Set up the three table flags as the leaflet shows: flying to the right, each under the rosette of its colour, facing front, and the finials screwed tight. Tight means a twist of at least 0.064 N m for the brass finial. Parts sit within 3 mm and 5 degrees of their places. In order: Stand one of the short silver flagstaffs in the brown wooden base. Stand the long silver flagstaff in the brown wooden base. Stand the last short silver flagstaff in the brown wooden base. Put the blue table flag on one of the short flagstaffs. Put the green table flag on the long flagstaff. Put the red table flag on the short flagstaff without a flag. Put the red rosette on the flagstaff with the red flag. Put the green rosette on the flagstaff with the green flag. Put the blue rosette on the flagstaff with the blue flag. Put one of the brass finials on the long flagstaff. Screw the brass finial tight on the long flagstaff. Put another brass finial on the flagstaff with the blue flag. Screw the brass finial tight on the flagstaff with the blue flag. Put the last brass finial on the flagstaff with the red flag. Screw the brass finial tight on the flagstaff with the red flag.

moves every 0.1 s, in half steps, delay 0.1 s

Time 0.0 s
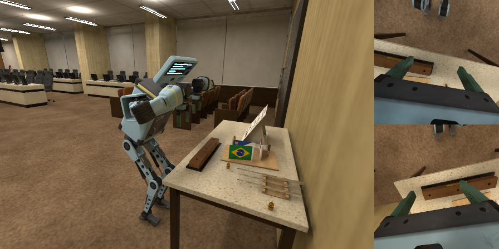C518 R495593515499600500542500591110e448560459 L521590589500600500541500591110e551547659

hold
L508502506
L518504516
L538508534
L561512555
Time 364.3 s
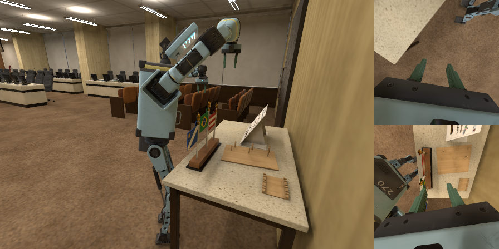C518 R565507529500600500598500481050e528479470 L534565667501600500401501488050e466529698

R537498384498490500500e473508436
R537502382498490500500e477510444
R535496384500490500500e483514450
R535500382500492500500e481512456
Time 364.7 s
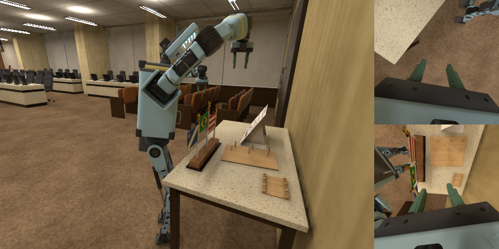C518 R574507503500600500599500489050e523481455 L534564667501600500401501488050e466529698

R535504386498492500500e482510464
R531512396498490498500e486516466
R529534412498490500500e494528464
R521558438498490500500
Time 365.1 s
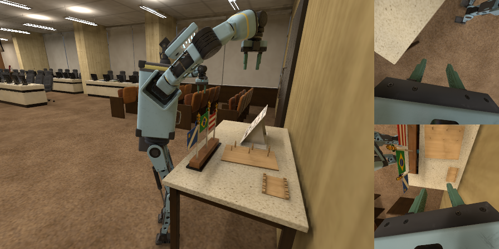C518 R582511478500600500600500496050e520486444 L534565667501600500401501488050e466529698

R512580460500490500500
R506596482500490500500
R502600494500492500500
R500580500500494500500 L500500500
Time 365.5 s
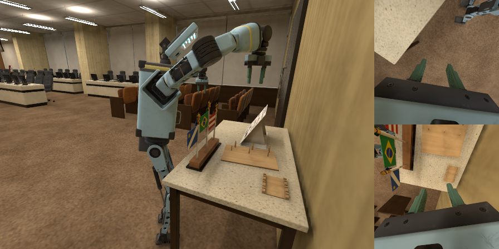C518 R583528473499600500600501503050e519493437 L534565667501600500401501488050e466529698

R500550500500496498500e496514486
R500522502
R500506502500500500500
hold
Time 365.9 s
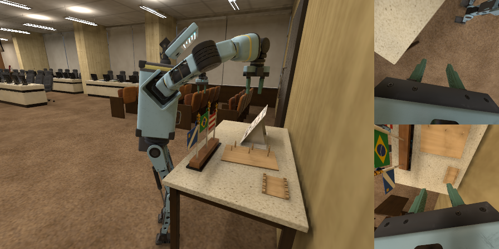C518 R583538473500600500600500505050e519497434 L534565667501600500401501488050e466529698

hold
hold
hold
R500502500
R502502500
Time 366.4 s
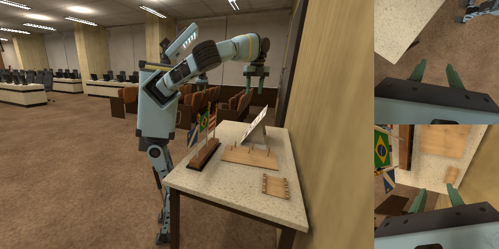C518 R584538473500600500600500505050e519497434 L534565667501600500401501488050e466529698

hold
hold
hold
hold
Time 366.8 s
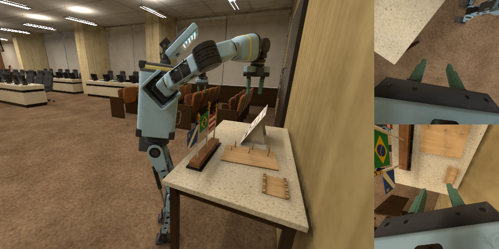C518 R584538473500600500600500505050e519497434 L534565667501600500401501488050e466529698

hold
hold
hold
hold
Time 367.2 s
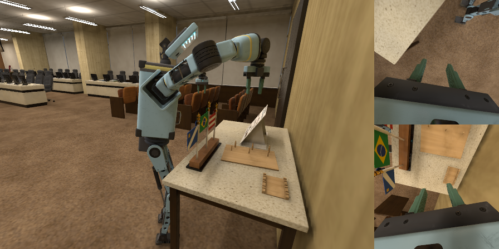C518 R584538473500600500600500505050e519497434 L534565667501600500401501488050e466529698

hold
hold
hold
hold
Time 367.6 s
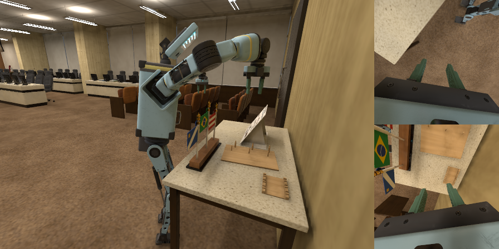C518 R584538473500600500600500505050e519497434 L534565667501600500401501488050e466529698

done
